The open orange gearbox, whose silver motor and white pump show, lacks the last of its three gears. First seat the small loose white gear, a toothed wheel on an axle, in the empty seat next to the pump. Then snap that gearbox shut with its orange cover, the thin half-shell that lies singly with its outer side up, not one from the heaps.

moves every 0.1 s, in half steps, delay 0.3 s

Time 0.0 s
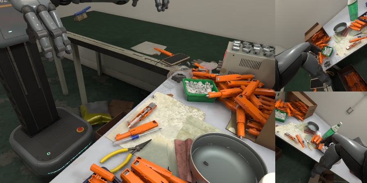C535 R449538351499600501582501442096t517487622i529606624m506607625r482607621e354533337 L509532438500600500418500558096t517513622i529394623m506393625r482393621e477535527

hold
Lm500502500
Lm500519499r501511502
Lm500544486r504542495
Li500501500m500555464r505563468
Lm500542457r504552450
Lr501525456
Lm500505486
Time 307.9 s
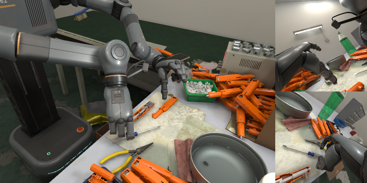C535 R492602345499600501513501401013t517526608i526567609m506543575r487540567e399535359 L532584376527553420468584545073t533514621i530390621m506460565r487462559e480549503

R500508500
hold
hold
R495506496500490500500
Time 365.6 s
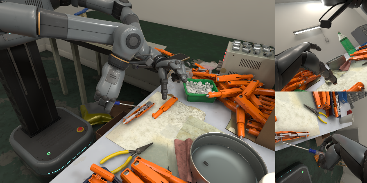C535 R474596371461586533481528406000t517533607i525556609m506545564r486543556e409527370 L532584376527553420468584545073t533514621i530390621m506460565r487462559e480549503

R501500498
hold
hold
hold
hold
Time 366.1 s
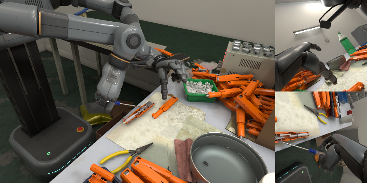C535 R475596371461586533481528406000t517533607i525556609m506545564r486543556e409527370 L532584376527553420468584545073t533514621i530390621m506460565r487462559e480549503

hold
hold
R501500498
hold
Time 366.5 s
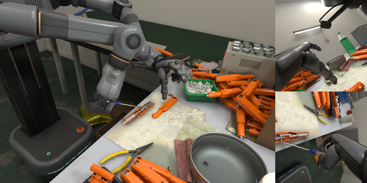C535 R475596371461586533481528406000t517533607i525556609m506545564r486543556e409527370 L532584376527553420468584545073t533514621i530390621m506460565r487462559e480549503

hold
R498500499
hold
hold
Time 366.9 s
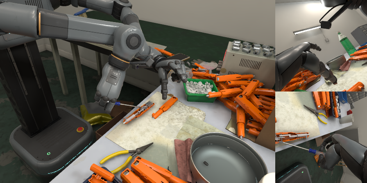C535 R475596371461586533481528406000t517533607i525556609m506545564r486543556e409527370 L532584376527553420468584545073t533514621i530390621m506460565r487462559e480549503

hold
R500498500
hold
R499496502
R497496501
R496496499
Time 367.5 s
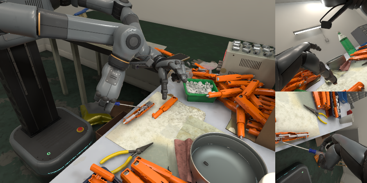C535 R475596371461586533481528406000t517533607i525556609m506545564r486543556e409527370 L532584376527553420468584545073t533514621i530390621m506460565r487462559e480549503

R497498497
R495498496
R493498496
R492498493
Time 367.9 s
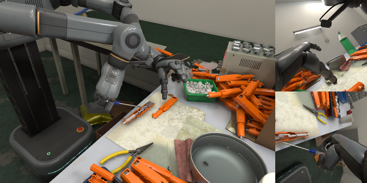C535 R474595371461586533481528406000t517533607i525556609m506545564r486543556e408526369 L532584376527553420468584545073t533514621i530390621m506460565r487462559e480549503

R493498496
R495498496
hold
R500500500
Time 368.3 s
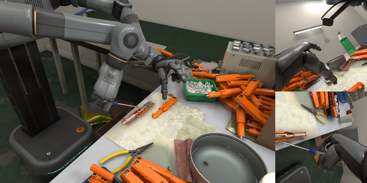C535 R473595369461586533481528406000t517533607i525556609m506545564r486543556e407526367 L532584376527553420468584545073t533514621i530390621m506460565r487462559e480549503

hold
hold
R503500503
R506502506
R508502509
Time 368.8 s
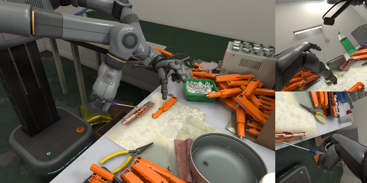C535 R472595369461586533481528406000t517533607i525556609m506545564r486543556e407526367 L532584376527553420468584545073t533514621i530390621m506460565r487462559e480549503

R506502508
R504502506
R505502504
R504502501
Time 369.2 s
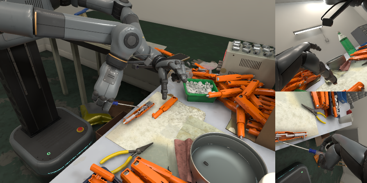C535 R473595371461586533481528406000t517533607i525556609m506545564r486543556e408526369 L532584376527553420468584545073t533514621i530390621m506460565r487462559e480549503

R502502501
R500502500
R500502500
hold
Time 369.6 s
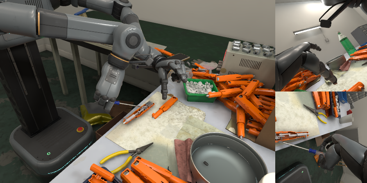C535 R474596371461586533481528406000t517533607i525556609m506545564r486543556e409527370 L532584376527553420468584545073t533514621i530390621m506460565r487462559e480549503

R501500498
hold
hold
R498500499
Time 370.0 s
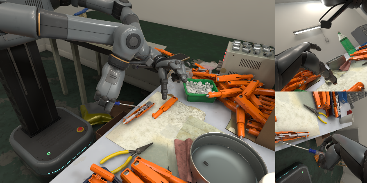C535 R474596371461586533481528406000t517533607i525556609m506545564r486543556e409527370 L532584376527553420468584545073t533514621i530390621m506460565r487462559e480549503

hold
hold
R501500498
hold
